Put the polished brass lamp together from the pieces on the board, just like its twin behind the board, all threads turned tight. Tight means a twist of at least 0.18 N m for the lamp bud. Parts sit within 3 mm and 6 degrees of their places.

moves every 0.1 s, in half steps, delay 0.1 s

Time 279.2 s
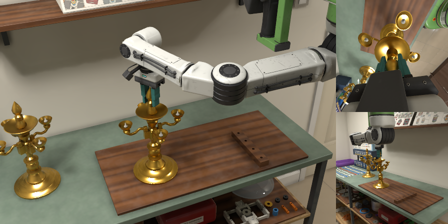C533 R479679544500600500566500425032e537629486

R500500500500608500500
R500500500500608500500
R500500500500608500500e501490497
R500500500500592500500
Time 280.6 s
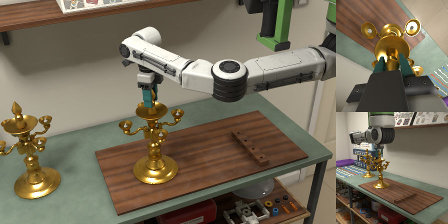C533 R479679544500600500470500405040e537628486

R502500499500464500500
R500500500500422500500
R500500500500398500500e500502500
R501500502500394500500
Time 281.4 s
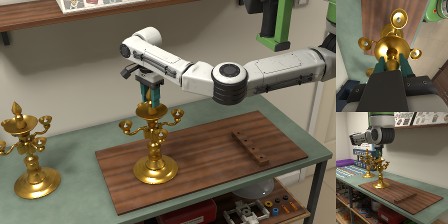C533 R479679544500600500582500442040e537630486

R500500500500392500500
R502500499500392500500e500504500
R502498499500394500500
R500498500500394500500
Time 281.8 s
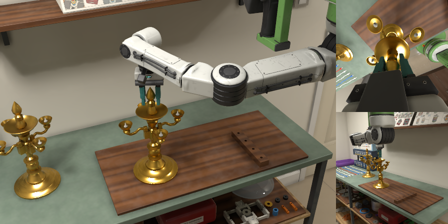C533 R479679544500600500598500517040e537631486

R500500500499392498500
R500500500499392498500e500506504
R500500500500392500500
R501498497500392500500e500504500
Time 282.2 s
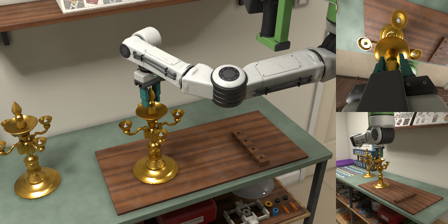C533 R478679544500600500557500582040e537633487

R502500499500392500500
R500500500500392500500
R500500500500392500500e501508502
R500498500500392500500
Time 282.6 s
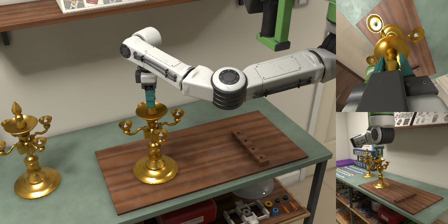C533 R479680544500600500481500598040e537635487

R500498500500392500500
R501500502500394500500e501506502
R500500500500394500500
R502498499500392500500
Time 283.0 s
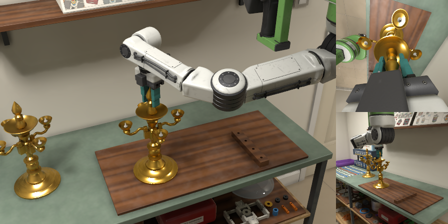C533 R478679544500600500417500556040e537636488

R502500499500392500500
R500500500500392500500e500510504
R500500500500392500500
R500500500500396500500
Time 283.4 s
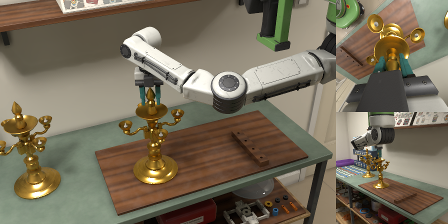C533 R478679544500600500402500480040e537639489

R501500502500428500500e501504502
R500498500500470500500
hold
R502500499500500500500
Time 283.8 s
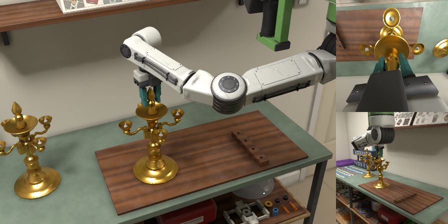C533 R478679544500600500414500450040e537640489

hold
hold
R500500500500500500460
hold
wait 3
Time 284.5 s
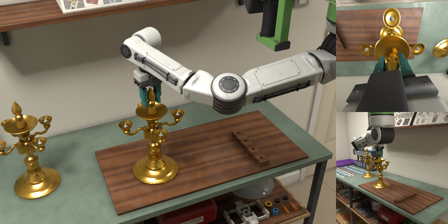C533 R479680544500600500414500450039e538640489

hold
hold
hold
R502498499500516500500
R502498499500558500500
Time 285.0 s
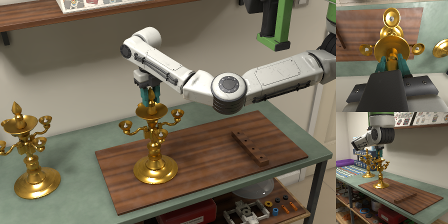C533 R479680544500600500413500451032e538640489

R500498500500592500500
R500498500500606500500e498486496
R500498500500608500500
R500498500500608500500
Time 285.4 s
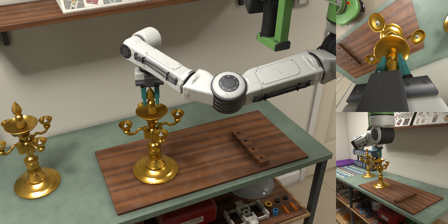C533 R479680544500600500401500514032e537638488

R500498500500608500500e501486493
R500498500500608500500
R500498500500608500500
R500498500500608500500e500488496
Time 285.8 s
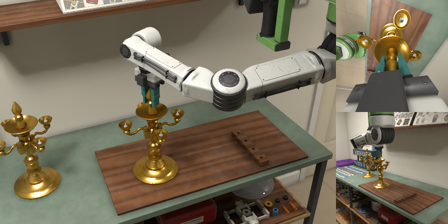C533 R479680544500600500441500580032e537636488

R500498500500608500500
R500498500500606500500
R500498500501606502500e500492496
R500498500500608500500
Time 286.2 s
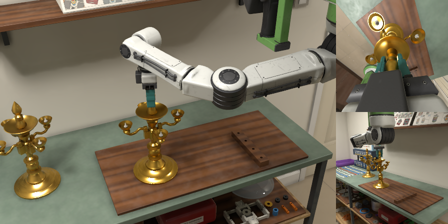C533 R479680544500600500515500599032e537634487

R500498500500608500500
R500498500500608500500e499490498
R500498500500608500500
R500498500500608500500
